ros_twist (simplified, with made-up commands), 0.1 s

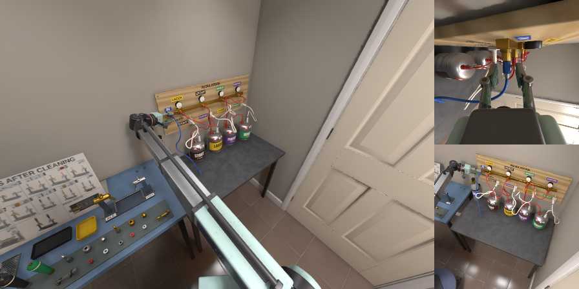R 906 412 424, 78 -56 -29, 17 -25 95, 36. Head -4 38. Camera 41 165 865, 78 -5 -62, -6 -100 0

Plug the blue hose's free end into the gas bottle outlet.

twist: {linear: {x: -0.130, y: -0.002, z: 0.017}, angular: {x: -0.26, y: 0.21, z: 0.17}}
gripper: {position: 0.036}
head: {pan: 0.00, tilt: 0.00}
